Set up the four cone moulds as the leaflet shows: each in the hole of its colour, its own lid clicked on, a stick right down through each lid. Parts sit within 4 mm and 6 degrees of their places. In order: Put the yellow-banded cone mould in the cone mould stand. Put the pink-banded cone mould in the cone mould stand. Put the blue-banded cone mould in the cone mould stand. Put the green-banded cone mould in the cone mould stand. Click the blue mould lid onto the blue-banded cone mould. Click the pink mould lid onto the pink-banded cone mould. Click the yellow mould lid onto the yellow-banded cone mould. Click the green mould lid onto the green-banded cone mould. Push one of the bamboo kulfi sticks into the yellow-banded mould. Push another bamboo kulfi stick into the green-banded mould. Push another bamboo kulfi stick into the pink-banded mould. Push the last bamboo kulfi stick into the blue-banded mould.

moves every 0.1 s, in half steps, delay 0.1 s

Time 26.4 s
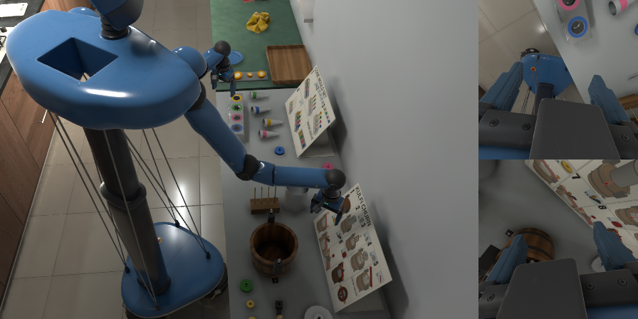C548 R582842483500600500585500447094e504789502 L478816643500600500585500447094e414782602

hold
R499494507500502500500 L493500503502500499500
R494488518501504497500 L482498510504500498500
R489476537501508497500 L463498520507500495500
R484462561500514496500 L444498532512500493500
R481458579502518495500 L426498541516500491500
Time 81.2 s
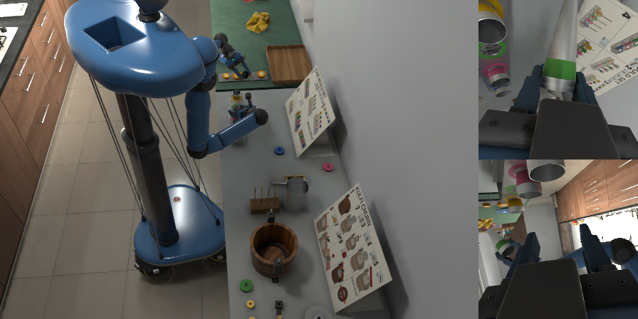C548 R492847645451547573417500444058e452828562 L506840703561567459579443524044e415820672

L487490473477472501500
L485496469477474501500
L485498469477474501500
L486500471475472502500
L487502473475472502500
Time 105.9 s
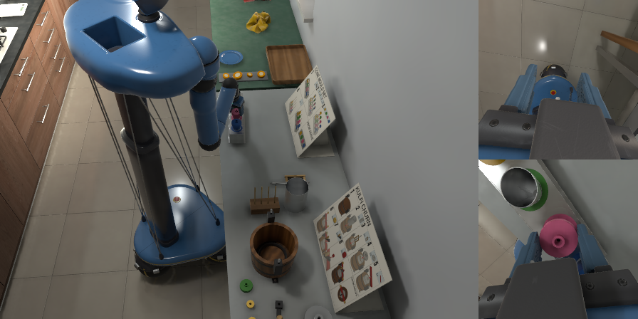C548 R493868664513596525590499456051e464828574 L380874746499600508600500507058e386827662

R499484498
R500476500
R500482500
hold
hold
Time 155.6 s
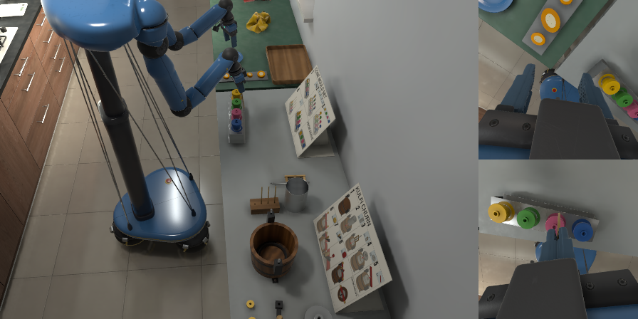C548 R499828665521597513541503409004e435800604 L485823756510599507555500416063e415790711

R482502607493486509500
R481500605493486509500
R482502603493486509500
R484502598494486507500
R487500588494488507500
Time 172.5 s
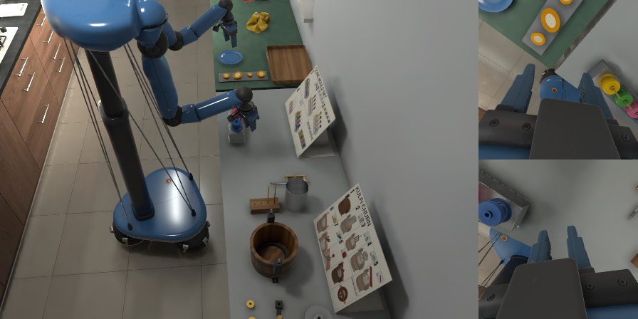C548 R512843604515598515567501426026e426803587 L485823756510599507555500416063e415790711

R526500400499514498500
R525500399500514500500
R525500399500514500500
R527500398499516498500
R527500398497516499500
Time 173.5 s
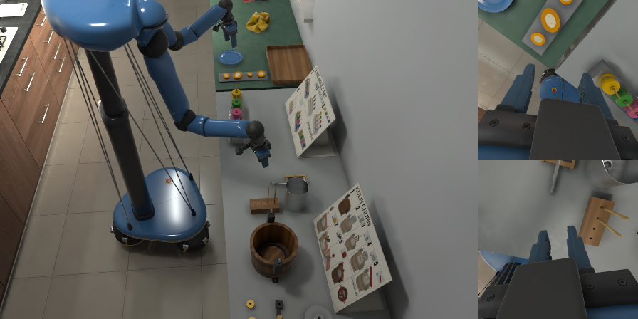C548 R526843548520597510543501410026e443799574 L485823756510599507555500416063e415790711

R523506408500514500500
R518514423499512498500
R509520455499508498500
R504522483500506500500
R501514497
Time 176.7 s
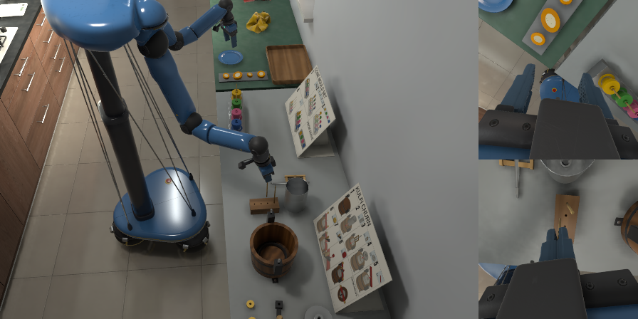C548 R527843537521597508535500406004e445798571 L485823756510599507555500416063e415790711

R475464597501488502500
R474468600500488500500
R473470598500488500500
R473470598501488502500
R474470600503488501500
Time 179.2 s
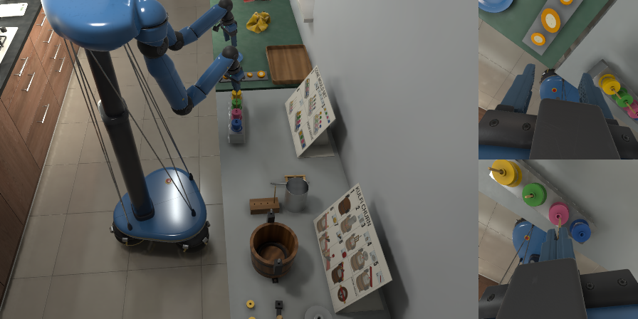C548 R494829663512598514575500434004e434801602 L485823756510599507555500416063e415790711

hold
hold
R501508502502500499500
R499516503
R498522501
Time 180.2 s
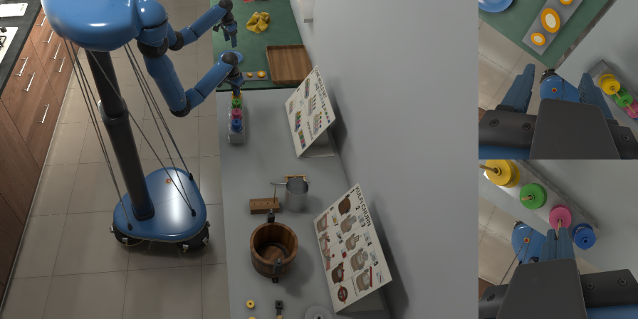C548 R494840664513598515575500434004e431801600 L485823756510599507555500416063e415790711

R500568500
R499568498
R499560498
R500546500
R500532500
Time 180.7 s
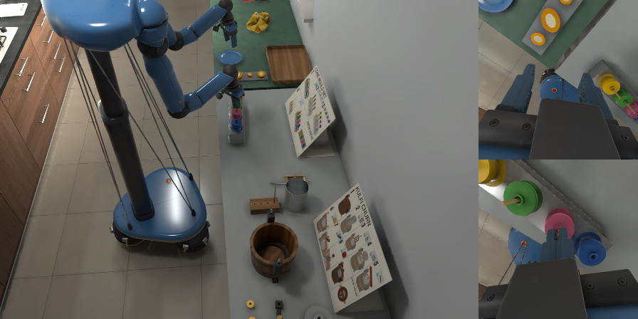C548 R494858664513598515575500434004e430802598 L485823756510599507555500416063e415790711

R500522500500500500522
R497512499
hold
R500500500
hold
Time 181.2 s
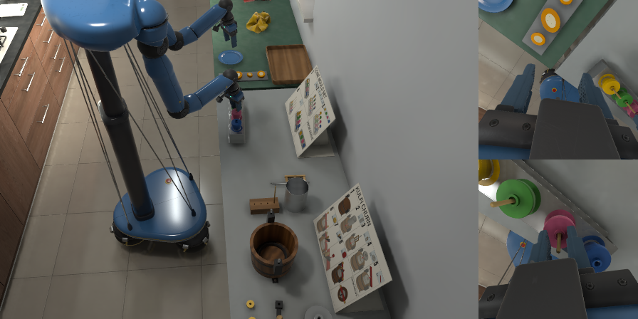C548 R494861664513598515575500434026e430802598 L485823756510599507555500416063e415790711

hold
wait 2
R500486500
R499470498
R501446493
R507432480500504500500
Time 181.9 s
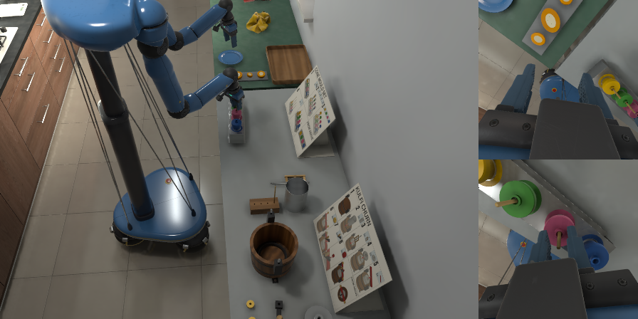C548 R494856663513598515575500434026e430802598 L485823756510599507555500416063e415790711

R518446449500512500500
R526470418500518500500
R533486402500520500500
R534492399500522500500
R534494399500522500500
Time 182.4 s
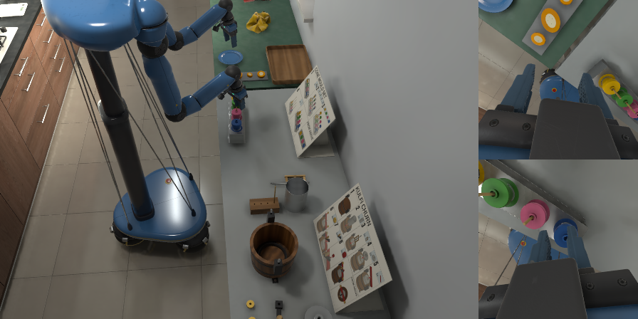C548 R500845644515598514566500425026e426803591 L485823756510599507555500416063e415790711

R534494399497522499500
R534494399497522499500
R534494399499522498500
R534494399499522498500
R534496399498522501500
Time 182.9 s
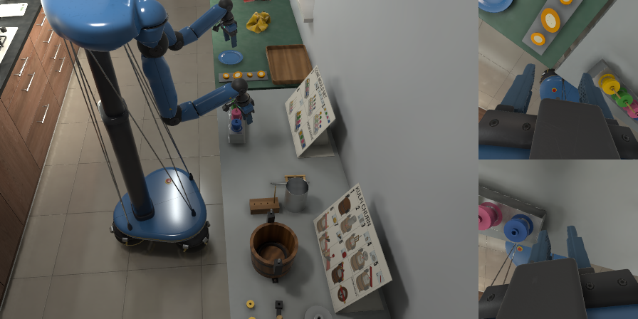C548 R509844617518598511549500413026e424803588 L485823756510599507555500416063e415790711

R535498397498524501500
R535500397499524498500
R534500399499522498500
R534500399499522498500
R536500399499522498500
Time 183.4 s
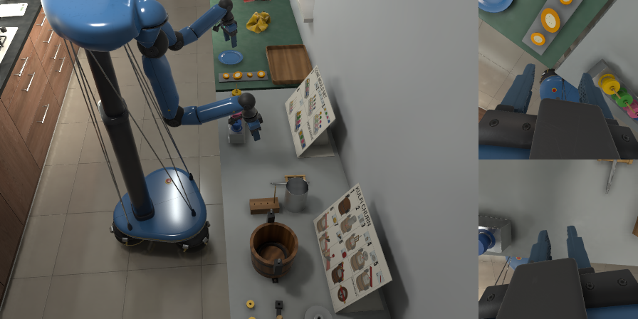C548 R518843589520598507529501404026e429803586 L485823756510599507555500416063e415790711

R536500399497522499500
R533500397498522501500
R533500397500524500500
R536500399499524498500
R534500399497524499500
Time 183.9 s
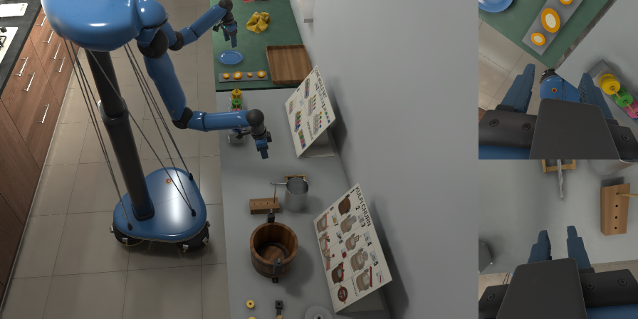C548 R528843561522598502507501400026e440800579 L485823756510599507555500416063e415790711

R533500397498524501500
R534500399500524500500
R531506409499522498500
R524512423499518498500
R515520453499512498500
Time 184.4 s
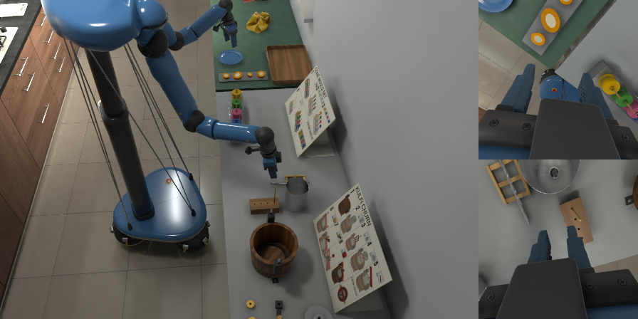C548 R536844534522598498486501401026e453795569 L485823756510599507555500416063e415790711

R507524480497508499500
R500516496
hold
hold
hold
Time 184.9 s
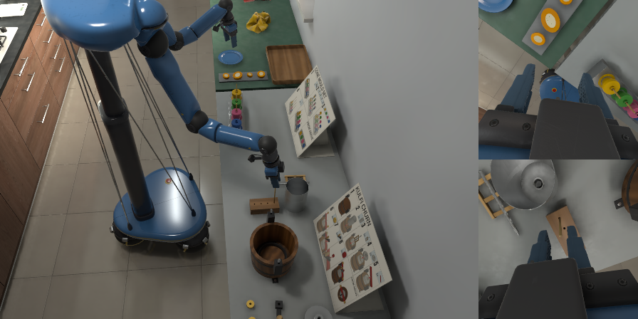C548 R538848529522597496481500402026e453794568 L485823756510599507555500416063e415790711

R501512502
R499526503
R497542503
R499548503
R501542502
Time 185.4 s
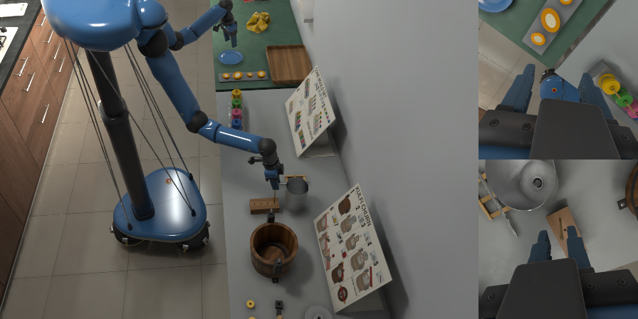C548 R537855530522597496481500402026e453794568 L485823756510599507555500416063e415790711

R500530500
R500516500
hold
hold
R498498501502500499474
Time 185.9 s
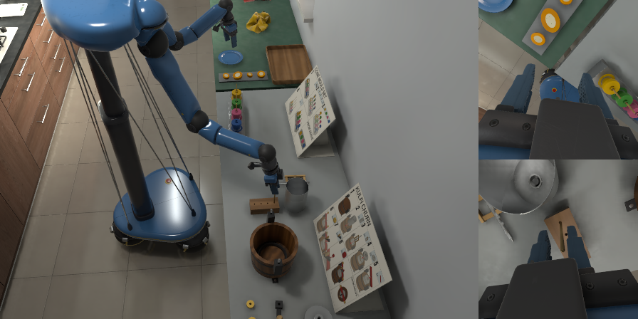C548 R538861530522597496481500402026e454794568 L485823756510599507555500416063e415790711

hold
R499500498
hold
hold
hold
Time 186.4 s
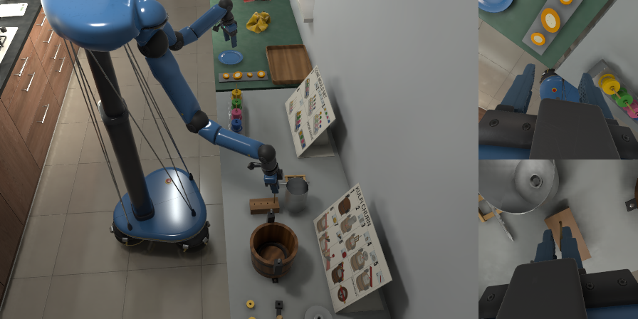C548 R538861530522597496481501402004e453794568 L485823756510599507555500416063e415790711

hold
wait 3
R500488500
R498472501
R498448501
R496430506500498500500
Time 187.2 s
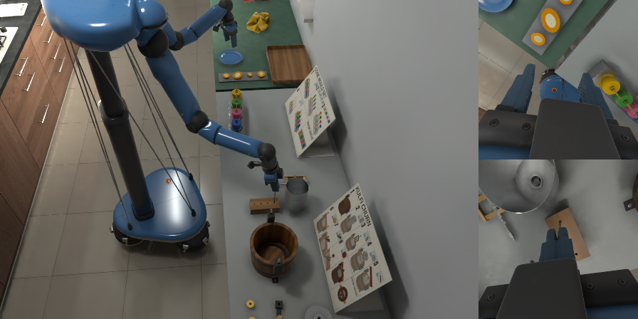C548 R537857530522597496481501402004e453795568 L485823756510599507555500416063e415790711

R485428532501494502500
R475440560501488502500
R470452580498484501500
R467460587501482502500
R464466591501480502500
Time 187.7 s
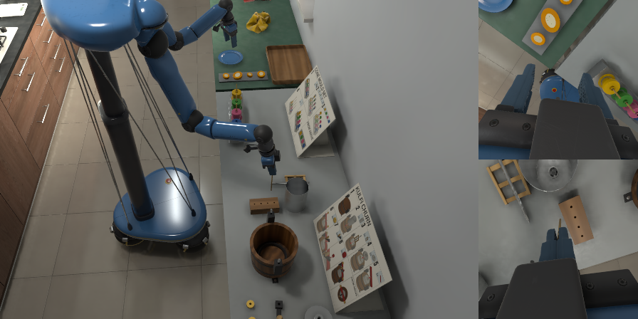C548 R532840544523597497490500400004e445799576 L485823756510599507555500416063e415790711

R465468593501480502500
R465468593501480502500
R464470591503480501500
R465474593503482501500
R464480595501482502500
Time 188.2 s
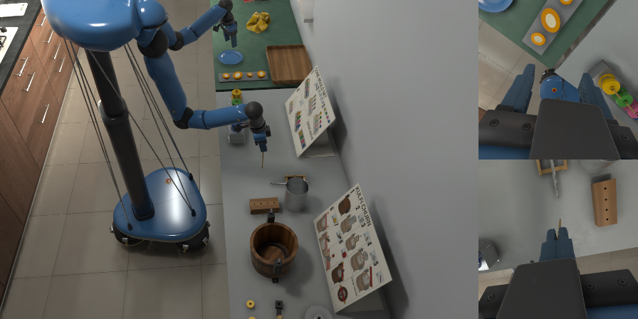C548 R522831569522598502509500400004e435802583 L485823756510599507555500416063e415790711

R462486596501480502500
R463490598500480500500
R463496598500480500500
R462498596503480501500
R462500596503482501500
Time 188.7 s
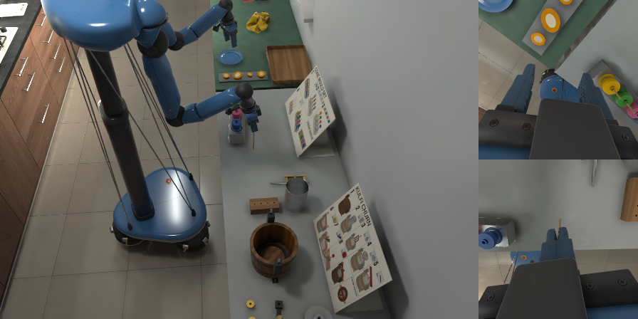C548 R512828595521598505526499404004e427803587 L485823756510599507555500416063e415790711

R463502598501482502500
R463504598501480502500
R463504598503480501500
R463504598503480501500
R464502595501480502500
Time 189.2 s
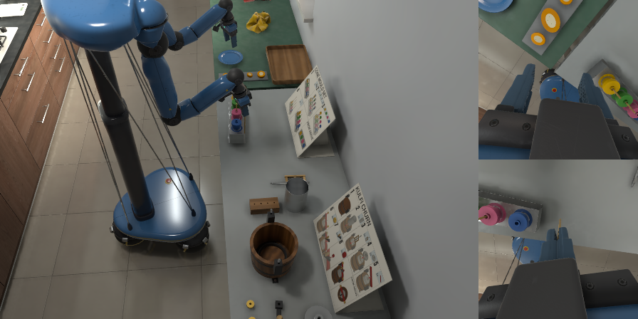C548 R502828622519598509543500410004e424803589 L485823756510599507555500416063e415790711

R465502588501482502500
R468504580501484502500
R477504559502488499500
R486502534502492499500
R494500516
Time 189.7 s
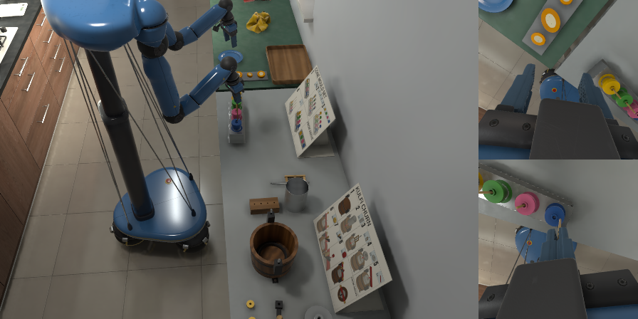C548 R495829642517598511555500417004e425803592 L485823756510599507555500416063e415790711

R498500505
hold
hold
R498508501
R499516503
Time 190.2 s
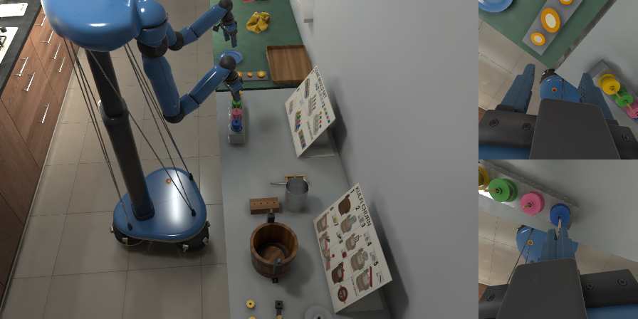C548 R494829643517598512556500417004e425803592 L485823756510599507555500416063e415790711

R499522503
R498524501
R499528498
R500532500
R500548500
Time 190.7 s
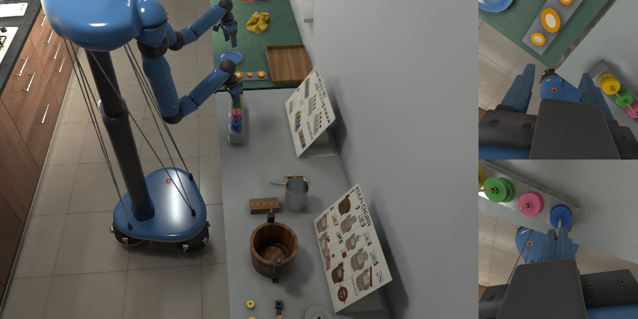C548 R494836644517598512556500417004e423803590 L485823756510599507555500416063e415790711

R500562500
R499570498
R500568500
R500558500
R498544501
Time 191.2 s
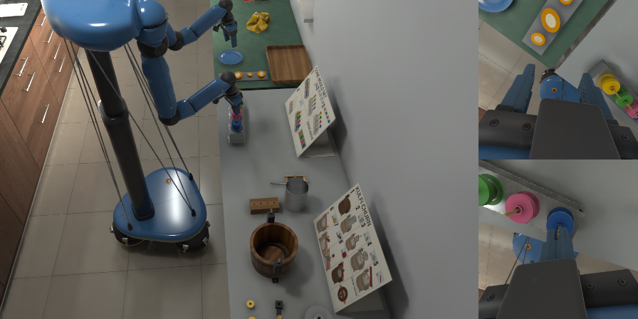C548 R494854644517598512556500417004e421803588 L485823756510599507555500416063e415790711

R497532499
R499522498500500500522
R500512500
hold
R500500500
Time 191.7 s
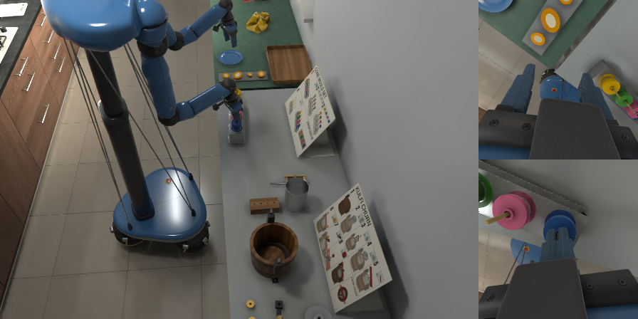C548 R494861644517598512556500417006e421803588 L485823756510599507555500416063e415790711

hold
hold
hold
hold
R500486500
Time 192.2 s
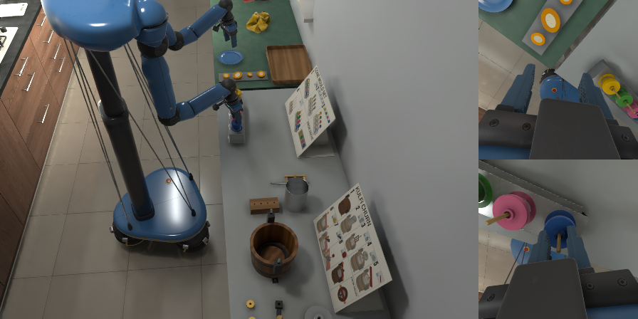C548 R494861644517598512556500417026e421803588 L485823756510599507555500416063e415790711

R498468501
R497444499501500497500
R492424497502500495500
R481422491505500487500
R473432487509500479500
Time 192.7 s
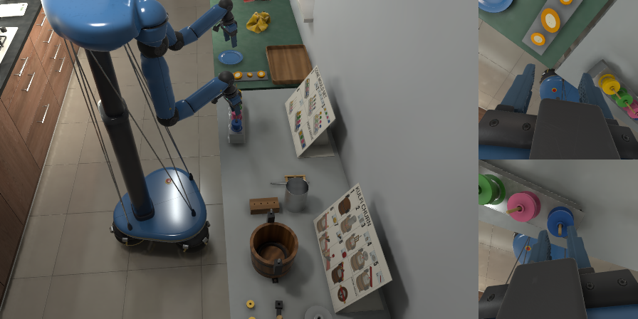C548 R492845643522596514556499417026e417804586 L485823756510599507555500416063e415790711

R476452488508500482500
R484472492505500487500
R492490497
R498498501
hold
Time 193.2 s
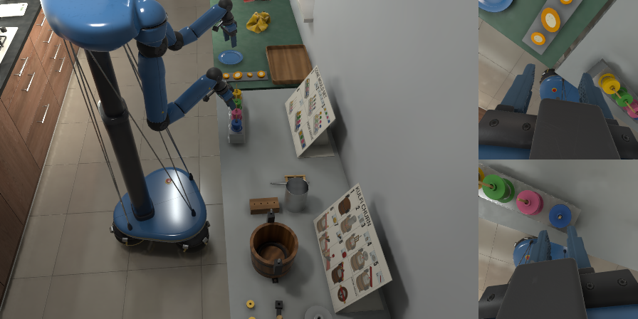C548 R488838641532593518556497417026e411803580 L485823756510599507555500416063e415790711

hold
hold
hold
hold
hold
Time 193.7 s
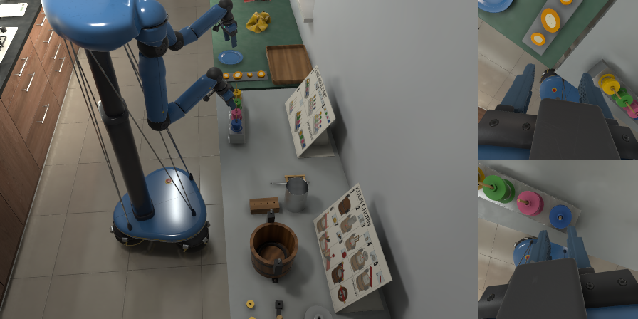C548 R488838641532593518556497417026e411803580 L485823756510599507555500416063e415790711

hold
hold
hold
hold
hold
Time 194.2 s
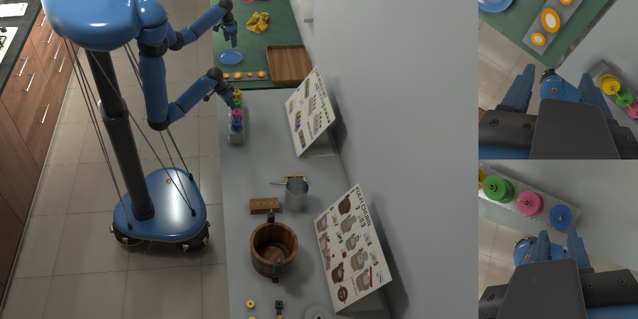C548 R488838641532593518556497417026e411803580 L485823756510599507555500416063e415790711

hold
hold
hold
hold
hold
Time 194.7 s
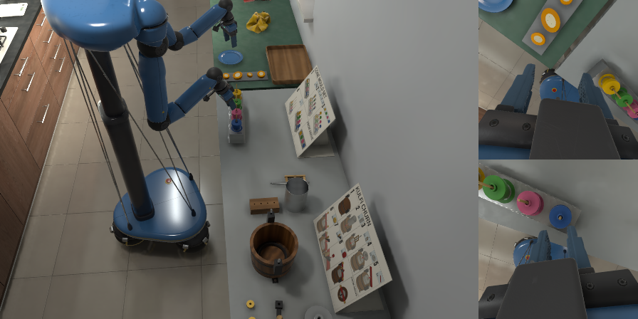C548 R488838641532593518556497417026e411803580 L485823756510599507555500416063e415790711

done
